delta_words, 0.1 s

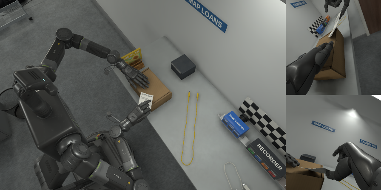R -88 1038 508, 57 48 67, 53 -83 14, 36, tips 15 10 124, 15 79 125, 6 43 74, -10 40 66, -21 39 59. L -171 1147 714, 18 97 -13, -79 23 57, 31, tips 55 -104 74, 27 -143 97, 7 -155 100, -18 -146 96, -39 -121 87. Base. Camera 1185, -9 87 48, 99 10 0

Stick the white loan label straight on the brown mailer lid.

R right 21 up 9 near 35 tipaway 0 open 7t500493500i500505500m500500500r500500500l500500500 L left 11 down 4 away 16 tipleft 1 close 15t500500500i500501502m500508508r500501502l499498497 B500500500
